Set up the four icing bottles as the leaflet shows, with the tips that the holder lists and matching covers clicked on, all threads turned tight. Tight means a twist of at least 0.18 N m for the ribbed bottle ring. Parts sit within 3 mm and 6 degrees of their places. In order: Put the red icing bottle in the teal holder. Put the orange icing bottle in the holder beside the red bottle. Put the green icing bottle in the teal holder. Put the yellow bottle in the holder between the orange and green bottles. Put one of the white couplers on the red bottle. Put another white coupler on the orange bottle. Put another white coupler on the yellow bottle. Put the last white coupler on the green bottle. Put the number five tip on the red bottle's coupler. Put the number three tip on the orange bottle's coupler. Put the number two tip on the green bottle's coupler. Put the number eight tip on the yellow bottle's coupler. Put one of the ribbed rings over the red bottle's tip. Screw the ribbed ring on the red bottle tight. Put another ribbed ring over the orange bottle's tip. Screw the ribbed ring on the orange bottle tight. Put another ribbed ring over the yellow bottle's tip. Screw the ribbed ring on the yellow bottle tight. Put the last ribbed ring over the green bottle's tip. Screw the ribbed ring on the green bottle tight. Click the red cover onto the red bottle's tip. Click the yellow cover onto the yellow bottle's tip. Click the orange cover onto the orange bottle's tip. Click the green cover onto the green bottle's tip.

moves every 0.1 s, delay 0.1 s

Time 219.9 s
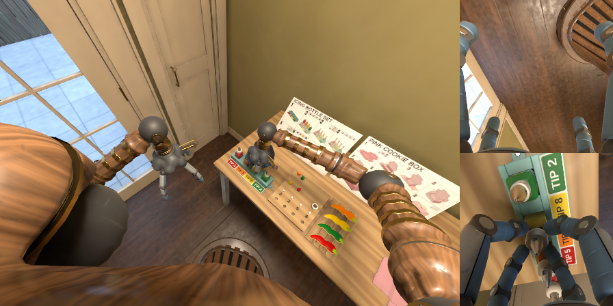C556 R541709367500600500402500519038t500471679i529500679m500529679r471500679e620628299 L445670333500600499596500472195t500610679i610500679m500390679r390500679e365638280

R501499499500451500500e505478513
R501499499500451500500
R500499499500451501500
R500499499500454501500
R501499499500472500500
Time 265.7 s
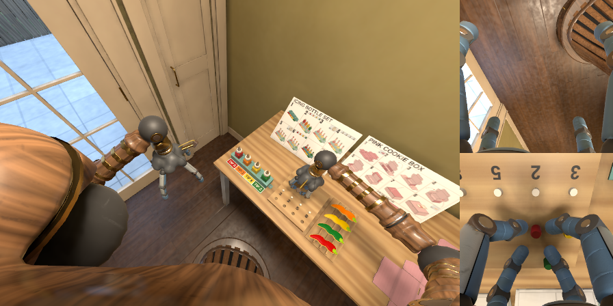C556 R599721339499600500503500600041t500470679i531500679m500531679r469500679e647639247 L445670334500600499596500472195t500610679i610500679m500390679r390500679e364638280

R484477505
R475475508500496500500
R468474510500490500500
R466475511500486499500e496488534
R466476511500484500500e496486535
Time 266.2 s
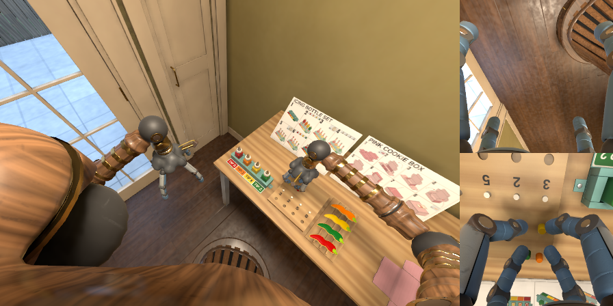C556 R586708344500600500492500600041t500470679i531500679m500531679r469500679e646637256 L445670334500600499596500472195t500610679i610500679m500390679r390500679e364638280

R468476510500483500500e495486534
R467478510500483500500
R465481511500482500500
R464486511500482500500
R465494511500484501500
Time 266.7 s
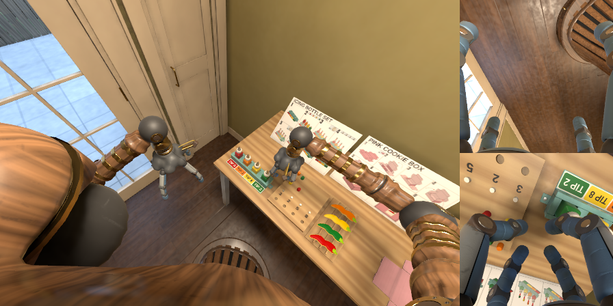C556 R567697350501600500460500591041t500470679i531500679m500531679r469500679e642630275 L445670333500600499596500472195t500610679i610500679m500390679r390500679e364638280

R468503510501487501500e483495527
R477513507501491500500
R486519504500495500500
R493517501
R499511499501500501500
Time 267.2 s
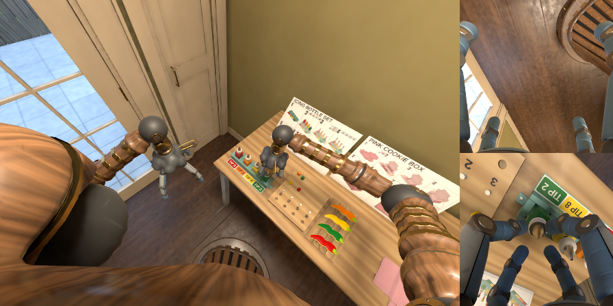C556 R554702355501600499443501582041t500470679i531500679m500531679r469500679e634628287 L445670333500600499596500472195t500610679i610500679m500390679r390500679e365638280

R501505499
hold
hold
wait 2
R501499498
hold
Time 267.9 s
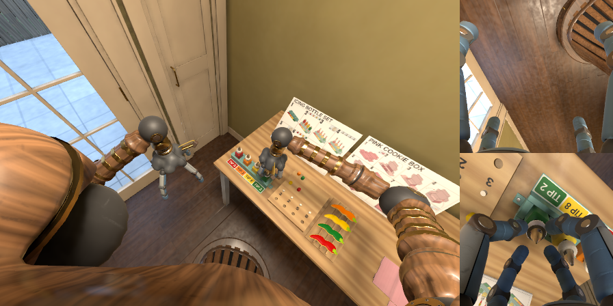C556 R553704355500600500443500582041t500470679i531500679m500531679r469500679e633630287 L445670333500600499596500472195t500610679i610500679m500390679r390500679e365638280

hold
hold
R501502499
R501505499
R501509499
R501512499
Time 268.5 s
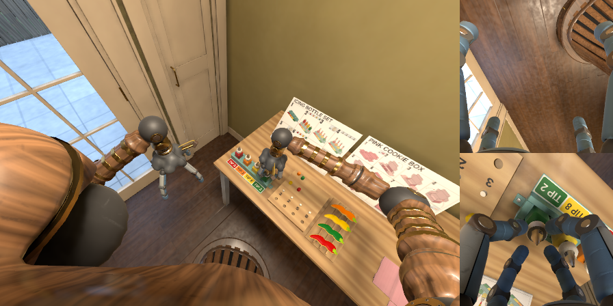C556 R554705355500600500443500582041t500470679i531500679m500531679r469500679e633631286 L445670333500600499596500472195t500610679i610500679m500390679r390500679e365638280

R500510499
R500506498
hold
R501500499
hold
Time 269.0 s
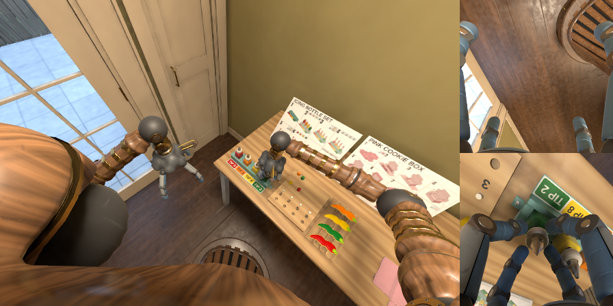C556 R554710355500600500443500582041t500470679i531500679m500531679r469500679e632632285 L445670333500600499596500472195t500610679i610500679m500390679r390500679e365638280

hold
Rt500503500i498500500m500498500r502500500
Rt500506500i495500500m500495500r504500500
Rr504500500
R500499499500501500500t500506500i495500500m500495500r505500500
Rt500506500i495500500m500495500r505500500
R501500499500502500500t500500499i495500500m500498500r505500500
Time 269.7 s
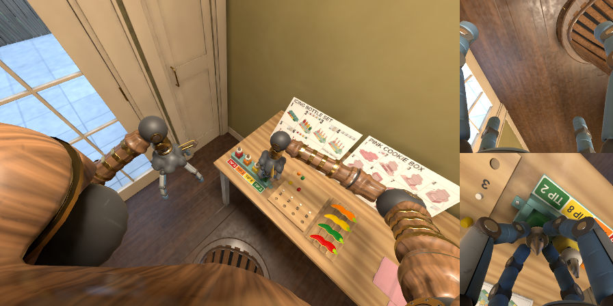C556 R553710355500600500444500583031t500476680i526500679m500526679r474500679e631632286 L445670333500600499596500472195t500610679i610500679m500390679r390500679e365638280

R501500499500508500500i500500499m500500499r505500500
R501500499500515500500t500505498i495500498m500495498r503500499
R501500499500519500500t500510497i491501495m500490496r507500496e495509496
R500500498500520500500t500511497i488502495m500489496r508499495
R500500498501520500500t500510496i487503494m499488495r509497495
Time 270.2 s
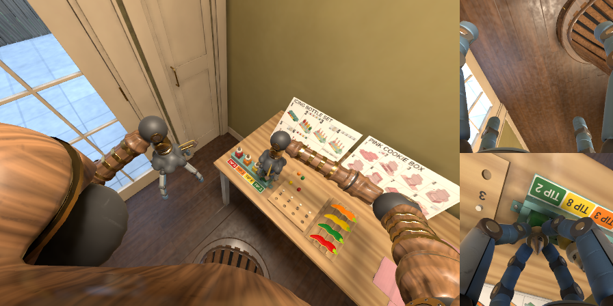C556 R554710355500600500465501594028t500477680i526498679m502525679r477502679e630635284 L445670333500600499596500472195t500610679i610500679m500390679r390500679e365638280

R499500499501520500500t500510495i486504493m497487494r510496495
R500499499500494500500t500510495i485505493m494486493r510495495
Ri485507493m492486493r509493495
hold
hold
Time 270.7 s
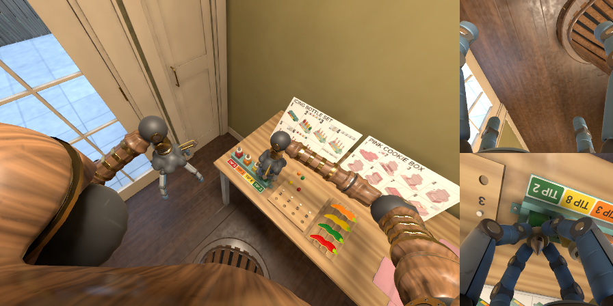C556 R554710355500600500471500596027t500478680i525498679m501525679r477501678e629638283 L445670333500600499596500472195t500610679i610500679m500390679r390500679e365638280

hold
R501499499500509500500t500511495i486506493r511495494
R501499499500518500500e495507497
R501499499500521500500i486507493m495485493
R500499499500520500500i485509493m492485493r510492495
R500499499501513500500t501511494i485511492m490485492
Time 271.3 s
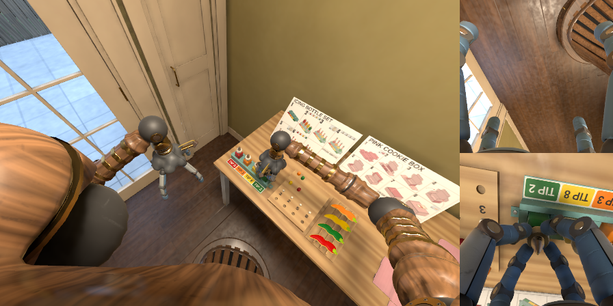C556 R554710354500600499491501600028t500478680i525496679m505525679r478502678e627640281 L445670333500600499596500472195t500610679i610500679m500390679r390500679e365638280

hold
R501500500500502500500i487512493m488484492r511493494
hold
Rt501507497i490509496m496488495r509496496
Rt500503499i497503499m497496499r503498499
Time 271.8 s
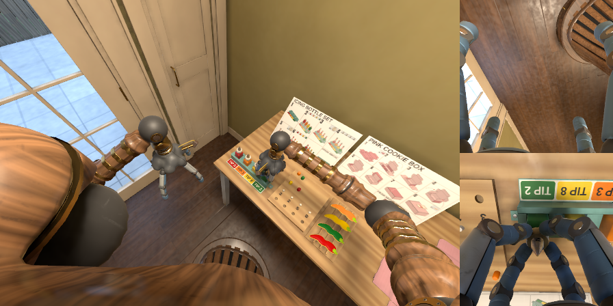C556 R554710354500600499501501600028t500478679i524495679m505526679r477501678e626642280 L445670334500600499596500472195t500610679i610500679m500390679r390500679e365638280

Rt500499500i501500500m500501500r499500500
Rt500499500i501501500m499501500
Rt500498500i502501500m499502500r498500500
Ri502502500m499503500r497500500
R501498499500501500500t500493499i506503499m499506499r494500500
R501494499t500492498i507505499m497504499
